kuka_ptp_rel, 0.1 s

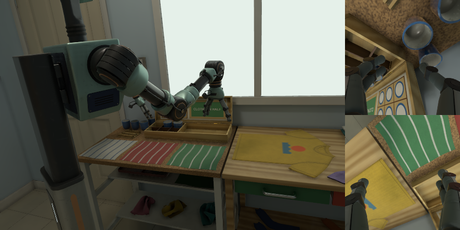R joints 44 -14 71 -11 -116 -85, 607 -129 205, 0 0 -100, 0 100 0, 126, tips 0 -75 146, 12 74 147, -12 74 147. L joints 18 38 78 48 -80 -122, 571 457 110, 34 -16 -93, 41 91 0, 64, tips 0 41 146, 12 -40 146, -12 -40 146. Torso joints 784. Base. Camera -257 -913 599, 57 76 -30, 77 -62 -10

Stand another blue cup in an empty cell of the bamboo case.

L: PTP_REL {A1 1.94, A2 0.50, A3 -4.13, A4 1.24, A5 1.10, A6 -3.25}
L: GRIP(64.5)
